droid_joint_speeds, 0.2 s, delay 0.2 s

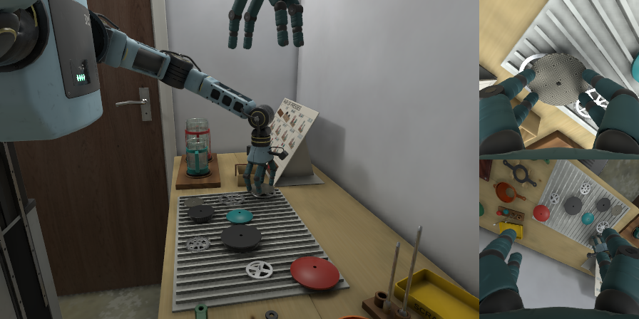R joints 129 18 -102 86 -53 94 126, 430 -27 1232, 0 0 -100, -50 87 0, 110, tips 19 -63 131, 19 63 131, -19 63 131, -19 -63 131. L joints 68 47 -96 76 -100 65 -104, 512 295 814, 0 0 -100, -71 -70 0, 59, tips 19 37 131, 19 -38 131, -19 -38 131, -19 36 131. Torso joints 760. Base. Camera 284 -582 1201, 17 93 -32, 98 -18 -1

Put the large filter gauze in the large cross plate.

[0.00, 0.00, 0.00, 0.00, 0.00, 0.00, 0.00, 0.02, 0.000, 0.000, 0.000, 0.000, 0.000, 0.000, 0.000, 0.000, 0.000, 0.000, 0.000, 0.000, -0.01, -0.03, 0.02, -0.15, 0.04, -0.01, -0.12, 0.60, 0.000, 0.000, 0.000, 0.000, 0.000, 0.000, 0.000, 0.000, 0.000, 0.000, 0.000, 0.000, 0.000, 0.000, 0.000, 0.00]
